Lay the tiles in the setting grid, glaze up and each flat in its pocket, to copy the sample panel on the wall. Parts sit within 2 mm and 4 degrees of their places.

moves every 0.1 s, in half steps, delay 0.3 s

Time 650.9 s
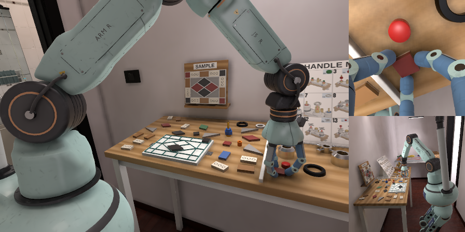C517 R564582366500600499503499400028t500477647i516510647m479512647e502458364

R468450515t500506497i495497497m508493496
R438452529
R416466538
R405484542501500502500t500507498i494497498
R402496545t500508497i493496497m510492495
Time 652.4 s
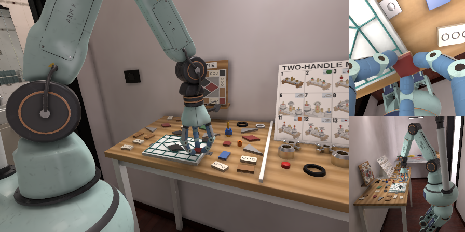C517 R509573391501600500503500400025t500478646i515509646m481511646e468435374

Ri495497498
R500500500i496497498m508493496
R500502500
R498504501498496501500
R498506501
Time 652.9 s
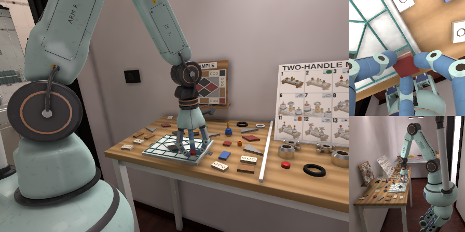C517 R506575392500600501503501400025t500478646i515509645m480511646e468436375

R498508501
R500510500
R499512498
R500510500
hold
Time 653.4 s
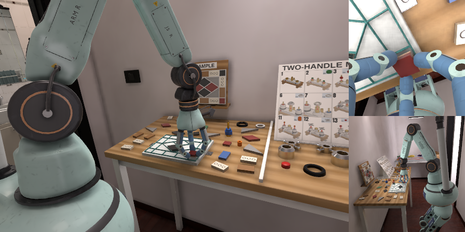C517 R506576393500600500505500400025t500478646i515509645m480511646e469437376

hold
hold
Rt500504499i498499499m504496498
Rt500501500i499500500m501500500
Rt500498500i502501500m498501500
Rt500496500i504502500m496502500
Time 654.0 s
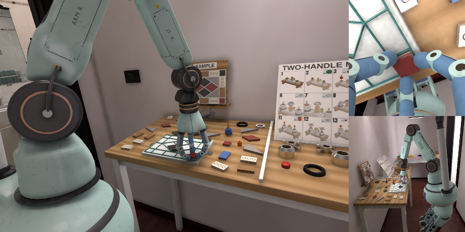C517 R506578393500600500505500400025t500478646i515509645m480511646e471438377

hold
Rt500497500
hold
hold
Ri503502501
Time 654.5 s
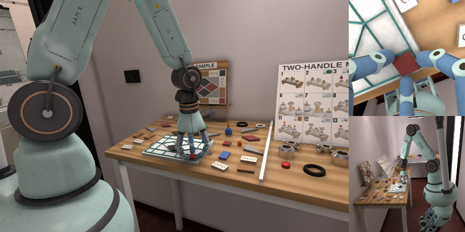C517 R506578393500600500505500400034t500474647i519511646m476513647e471438377

Ri504502501
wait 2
R511482498499490498500t500499500i502501500m500501500
R523466496499480498500
R536466493500470500500
R547478491500464500500
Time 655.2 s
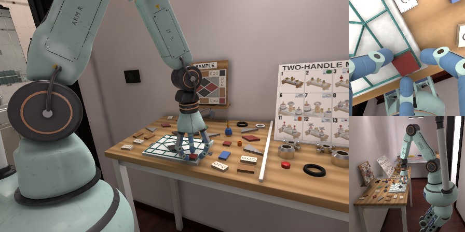C517 R506577393500600500506500400038t500473646i523513647m476513647e471438377

R556488491500464500500
R556494491500464500500
R556498491500464500500
R556500491499464498500
R556500491499464498500
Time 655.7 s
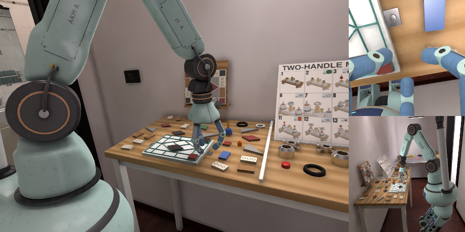C517 R518571391500600500535500406040t500472646i524514647m476514647e471437374

R555500490499464498500
R556502491499462498500
R556506491500464500500
R554510493500464500500
R550516491499464498500
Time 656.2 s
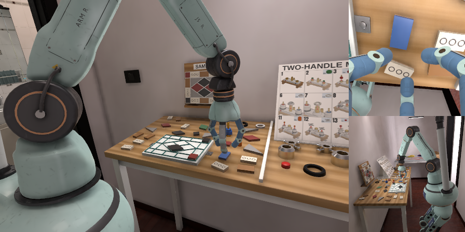C517 R533571388500600500565500424040t500472646i524514647m476514647e479441373

R539526493499468498500
R527530495500476500500
R514520498502488499500
hold
hold
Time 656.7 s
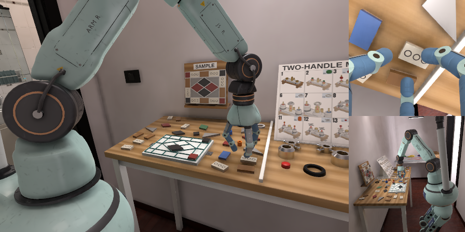C517 R546575386500600499586500448040t500472646i524514647m476514647e489448373

R500500500
R500502500
R500506500500498500500
R500512500
R500516500498498501500
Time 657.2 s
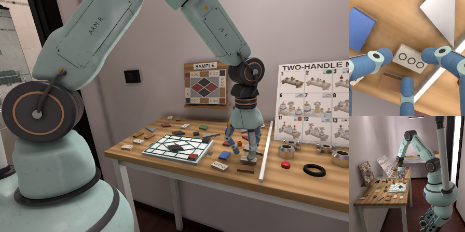C517 R547577386500600500587500451040t500472646i524514647m476514647e491450374

R500518500
R500516500
R500510500
R500504500
R500502500
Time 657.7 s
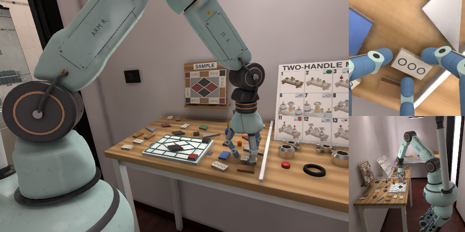C517 R547581386500600499588500453040t500472646i524514647m476514647e493452374

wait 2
Rt500505500i496498500m504497500
hold
Rt500505500i496498500
Rt500505500i496497500m504497500
Rt500505500i496497500m504498500
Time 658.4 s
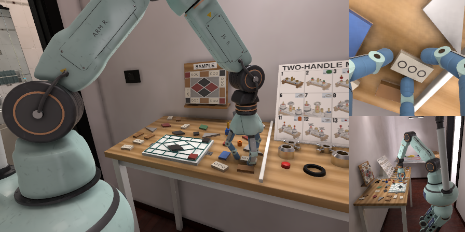C517 R547582386500600499588500453036t500475647i523513647m477513647e494452375

Rt500501499i498499499m502499499
Rt500504498i493496497m507496497
Rt500507496i489494494m512494494
Rt500509496i487493494m513493494
hold
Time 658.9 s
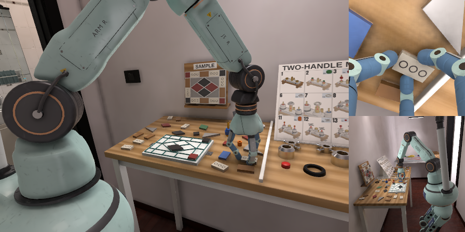C517 R547582386500600499588500453029t500479647i520511647m480511647e493452375

Ri488495495m512494495
Rt500507497
hold
R497488503
R492466507
R480452520
R463452543
R447464561500500500500
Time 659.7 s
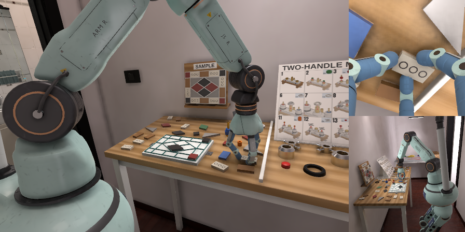C517 R547581386500600499588500453026t500480646i519511646m481510646e493452375

R438480569
R435494572
R434500573
R435500575
R432500574503500500500
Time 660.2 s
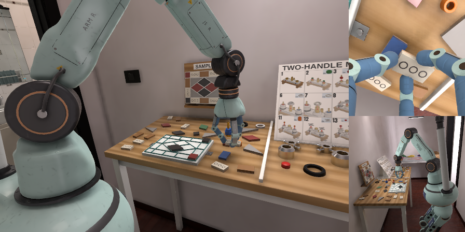C517 R536571398501600499588499453026t500480646i519511646m481510646e481444378

R434502573m513495494
R440508568
R452514555
R466520537
R481518521
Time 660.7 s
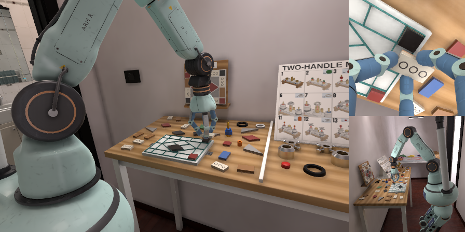C517 R518571418501600500588499452026t500480646i519511646m481510646e472442385

R492510507
Ri487496495
hold
hold
R503504500
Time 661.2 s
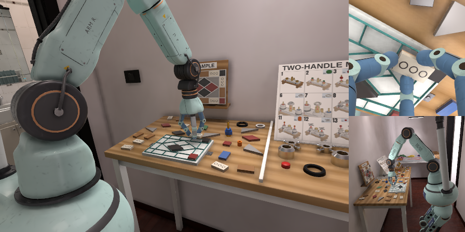C517 R510575427501600500588499453026t500480645i519511646m481511646e471444391

R504506499500500503500
R504508499
R502508499
R500510500
R500512500
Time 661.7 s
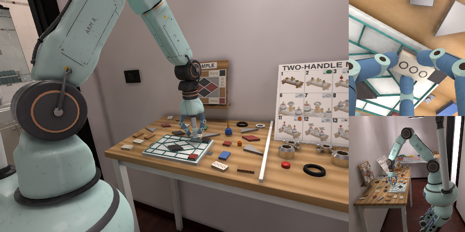C517 R510575427500600500588500452026t500480645i519511646m481511646e471445391

R500508500
hold
Rt500506498i487495494m513496495
hold
Rt500505498i490496495m510497496
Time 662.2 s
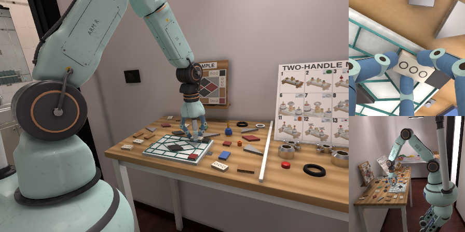C517 R511578427499600500588500453026t500480645i519511646m481511646e473446392

Rt500502499i496499499m503499499
Rt500499500i501501500m499500500
Rt500497500i502502500m497501500
Rt500497500i502502500m497502500
hold
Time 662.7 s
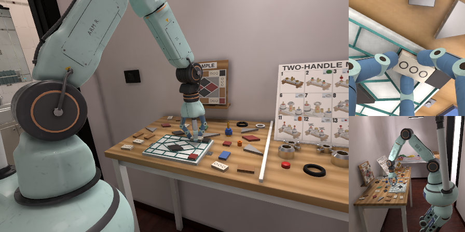C517 R511578427499600500588500453027t500480646i520511646m481511646e473446392

Rt500498500i501501500m499501500
Rt500497500i501500500m499501500
Ri501500500
Rt500498501m499501501
hold
hold
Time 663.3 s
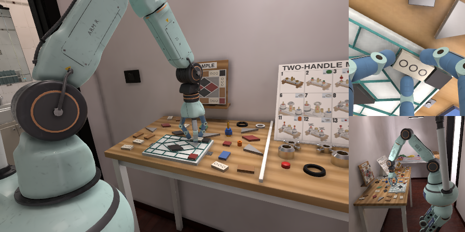C517 R511578427499600500588500453035t500475646i522513646m478513646e473446392

hold
R507476499500498500500t500494500i505503500m495502500
R519452497500494500500t500492500i507504500m494503500
R547444491502492499500
R575454486500490500500t500497500
R593474483500490500500
R604490479499490498500
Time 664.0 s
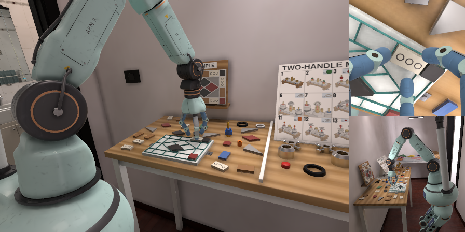C517 R513573427499600500589500454046t500469647i526515646m474515647e471444390

R605498481499490498500
R605500484499488498500
R603502504499488498500
R594502530502490499500
R579502558502490499500
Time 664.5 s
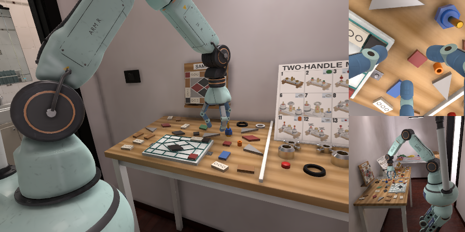C517 R537566422500600500593501463052t500466647i530517646m471517647e481448387

R565506579500488497500
R551522580500488497500
R540540571500490497500
R524548546502494499500
R510546521502496499500
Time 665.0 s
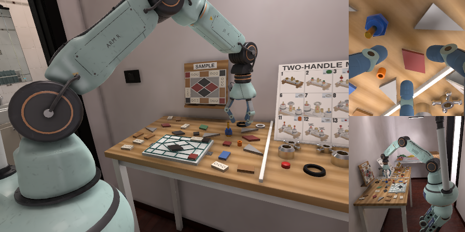C517 R561567432499600500596500473052t500466647i530517646m471517647e495465392

R502526506
hold
R500502500
R500502500
hold
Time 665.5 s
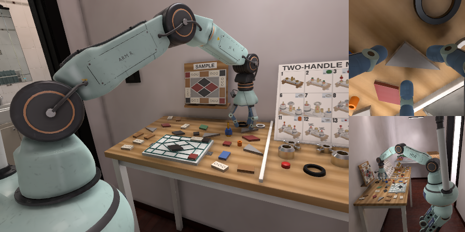C517 R567577443500600500598500479052t500466647i530517646m471517647e501480399

hold
R500508500500498500500t500505500i496498500m505497500
R500518500
R500520500t500505500i496498500m505497500
R500516500t500505500i496498500m505497500
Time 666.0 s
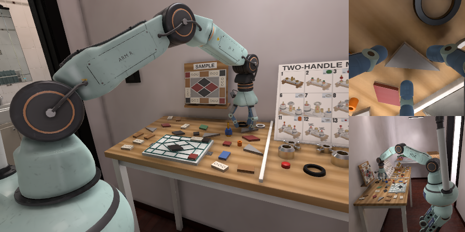C517 R567577443500600500598500479052t500466647i530517646m471517647e501480399

R500510500t500505500i496498500m505497500
R500506500t500505500i496498500m505497500
Rt500505500i496497500m505497500
Rt500505500i496497500m505497500
Rt500501500i496497500m501500500
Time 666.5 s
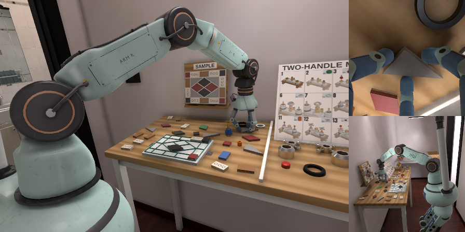C517 R567581443500600500598500480036t500474647i524514646m479512647e502482399

Rt500502499i499499499m503498498
Rt500506497i494497497m508495496
Rt500510496i490495495m512493494
Rt500508497i491495497m510494496
Ri492496497
R500498500500498500500m510493496
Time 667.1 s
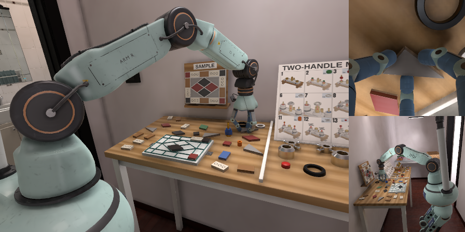C517 R567581443500600500598500480029t500478647i521512646m481511647e502482399

R499484498500490500500
R496470495500482500500
R494464490500472500500
R491468484498466501500
R490474479498464501500i491496496m511493495
R486480475500462500500t500509497i490495496m512492494
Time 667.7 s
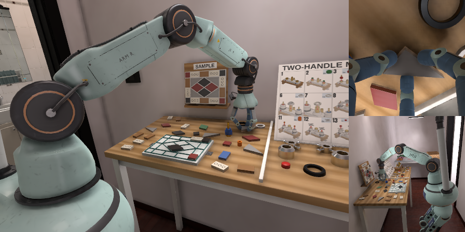C517 R567578442500600500599500487028t500478646i520511646m482511647e501479398

R484484472500462500500t500510496i488494495m513491493
R484488469500464500500m514491493
R484494469500464500500
R484496469499462498500
R484498469497462500500t500509497i489495496m512492494
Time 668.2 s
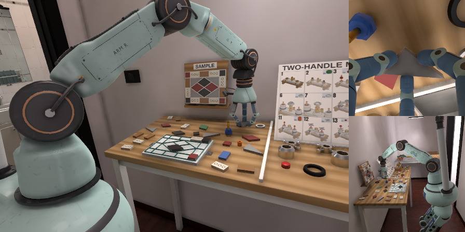C517 R563572436500600500598500521028t500478647i520511646m482511647e498470395

R482498470498464501500t500510496i488494495m514491493
R480500470500464500500
R478500471500464500500
R477500473500462500500t500509496i489495495m512492494
R473498475498462501500t500510496i488494495m513491493
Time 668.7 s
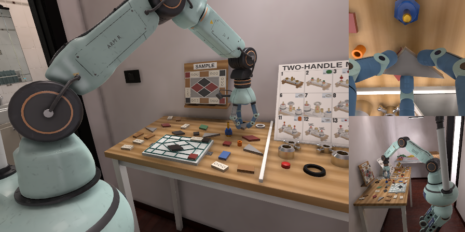C517 R559571428500600500584500554028t500478647i520511646m482511647e495463391

R473500478498464501500m514491493
R472500479500464500500
R470500481500464500500t500507497i492496496m510494495
R469498482497462500500i491496496m510493495
R467500483497464500500
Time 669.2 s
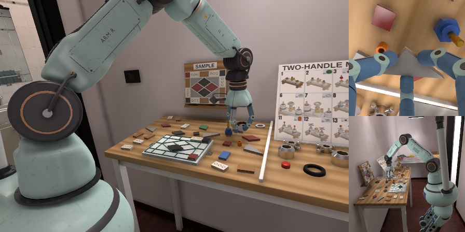C517 R552571421500600500561500579028t500479646i520511646m482511647e491457388

R469500485500464500500
R467500486500464500500
R465498487500464500500i492496497
R467500489498464501500
R468500491498462501500
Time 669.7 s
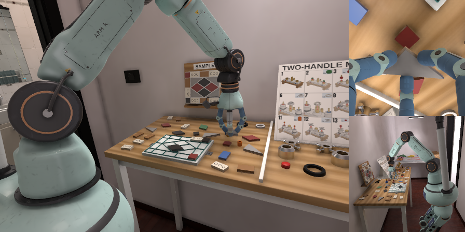C517 R543571416500600500530500596028t500478647i520512646m481511647e486451385

R465500490500462500500
R465498490500464500500
R464500489498462501500
R465500490498464501500
R465500490500464500500
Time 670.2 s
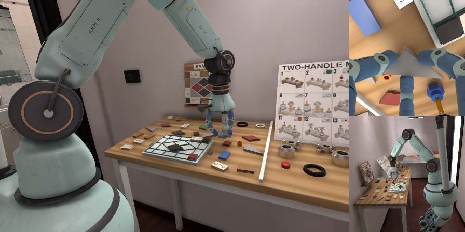C517 R534571413500600500495500600028t500478646i520512646m481511647e481446384

R467498489500464500500
R467500489500462500500
R467500492500462500500
R465500490498462501500
R465500490498464501500
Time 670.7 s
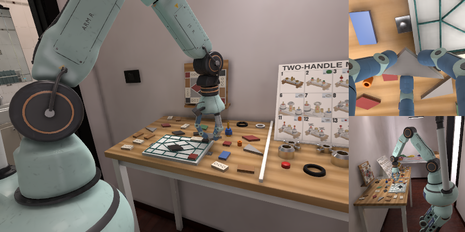C517 R525570410500600500460500592028t500478646i520512646m481511647e476442382

R465500490500464500500
R465500490501464502500
R465500490501462502500
R465504490500462500500
R465506490500464500500
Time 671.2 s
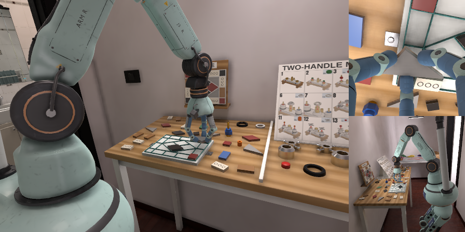C517 R515571407500600499431500572028t500478646i520512646m481511647e471439381

R467506489500464500500t500508497i490495496m512493494
R471512491500468500500
R477516491498474501500
R488512495498486501500t500507497i492496496m510494495
R496504498500496500500
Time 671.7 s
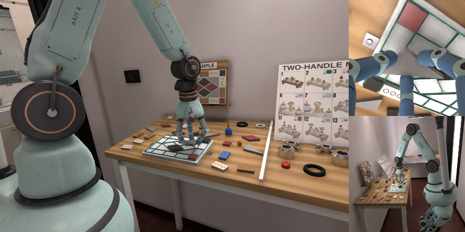C517 R506572405500600500410500544028t500478646i520512646m481511647e466436379

hold
hold
R498506501
R497510503502500499500
R498510501
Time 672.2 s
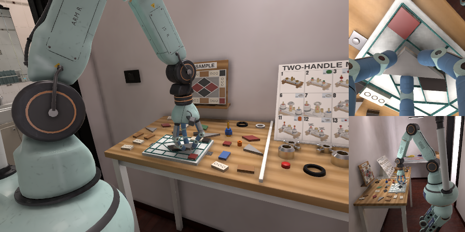C517 R503574403499600500405500532028t500478646i520512646m481511647e466437380

R499508498
R500510500
R500512500
hold
R500502500
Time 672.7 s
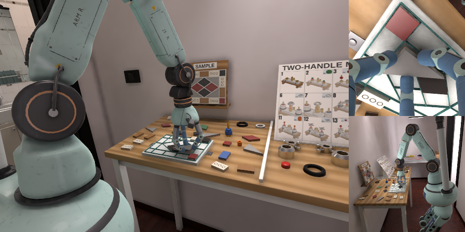C517 R502576404500600500405500532028t500478646i520512646m482511647e467437381

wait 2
Rt500503499i496498499m505497498
Rt500499500i499500500m501500500
Rt500498500i502501500m498501500
Rt500496500i504502500m496502500
hold
Rt500497500i502501500m496502500
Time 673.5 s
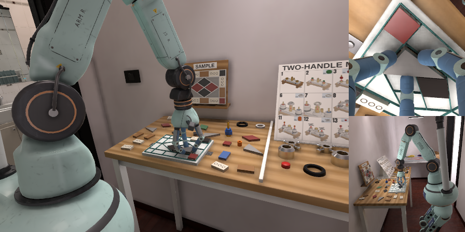C517 R502578404500600500405500532030t500477647i521512646m481511647e468438382

hold
hold
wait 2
R511482498500510500500t500497500i502501500m498501499
R526466499500520500500
R538468499500528500500
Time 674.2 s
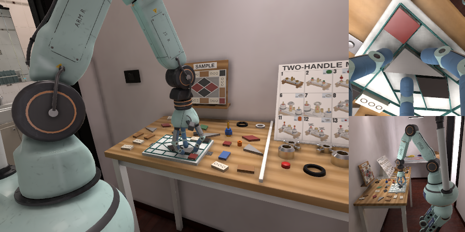C517 R502578404500600500405500532039t500473647i524514646m476514647e468438382

R548480498500534500500
R556488497500538500500
R556494497500536500500
R556496497500536500500
R556500497500538500500
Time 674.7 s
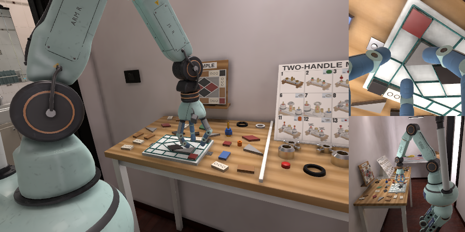C517 R510572403500600500414500551044t500470647i526515646m474515646e468437379

R556500497499538498500
R556500497499536498500
R554500498500536500500
R556500497500538500500
R557500496500538500500
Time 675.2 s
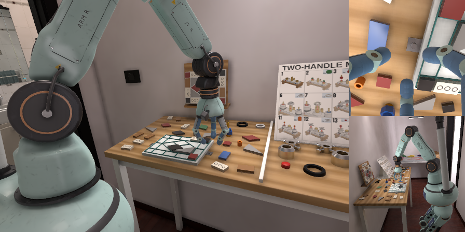C517 R525571402500600500437500578044t500470647i526515646m474515646e476441379

R556500497502538499500
R554502498502536499500
R556506497500536500500
R554510496500538500500
R550516497499536498500
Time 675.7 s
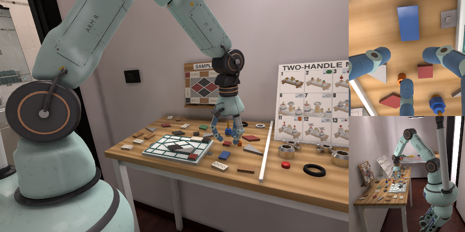C517 R540571402500600500468500595044t500470647i526515646m474515646e484446379

R540526497499532498500
R528530499502526499500
R516520500502514499500
hold
hold
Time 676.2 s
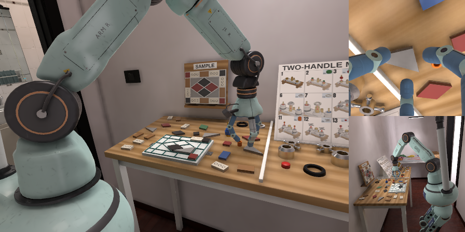C517 R554574401500600499501501600044t500470647i526515646m474515646e493454380

hold
R498506501
R497512500
R499518498
R500520500
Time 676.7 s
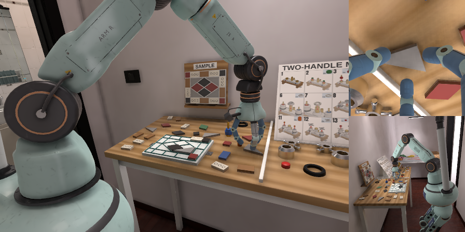C517 R556577401500600500508500600044t500470647i526515646m474515646e495456380

R500516500
R500510500
hold
hold
hold
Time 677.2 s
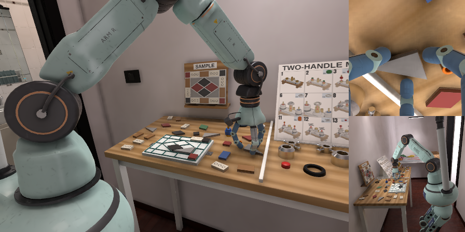C517 R556581401500600500508500600044t500470647i526515646m474515646e497458381

Rt500505500i496498500m504498500
hold
Rt500505500
Rt500505500i496498500m504498500
Rt500505500
Rt500501500i499500500m499500500
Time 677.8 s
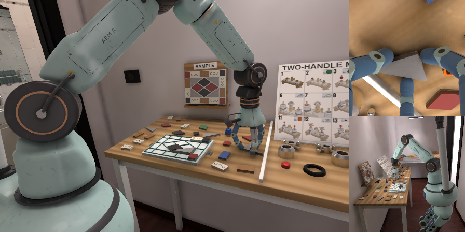C517 R556582401500600500508500600037t500474647i523513646m477513646e497459381

Rt500503498i496498498m504497498
Rt500507497i491495496m509494496
Rt500509496i488493495m513492494
hold
Ri490495496
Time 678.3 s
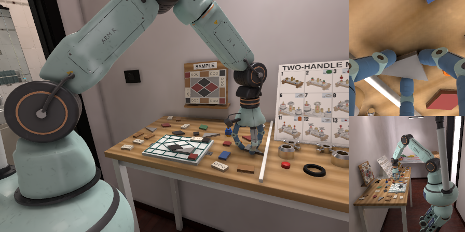C517 R556582401500600500508500600032t500477646i521512646m478513646e497459381

Rt500506498i491497497m510495496
Rt500505498i493498497m508496497
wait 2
R497476500500498500500
R489452496500496500500
R461446489500496500500
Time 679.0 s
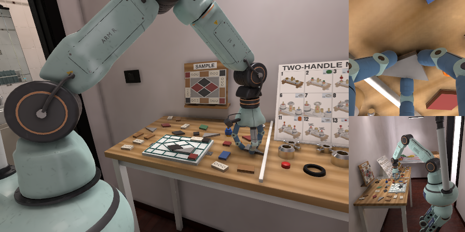C517 R556582401500600500508500600030t500478646i520511646m479512646e497459381

R432456485500494500500
R410474493500494500500i492498497m509494496
R399492502501494502500t500506498i490497497m510494496
R397500515500492503500
R399500524498492501500t500507497i489497496m512493495
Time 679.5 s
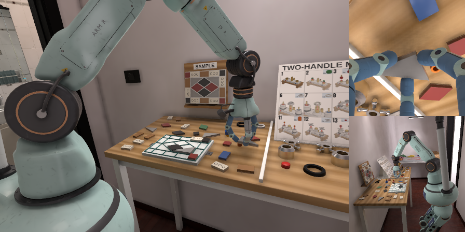C517 R548572399501600500504500600030t500478646i520511645m479513646e488449378

R399500529498494501500
R399500529500494503500
R400498531501492502500
R400498531501492502500
R400500531500494503500
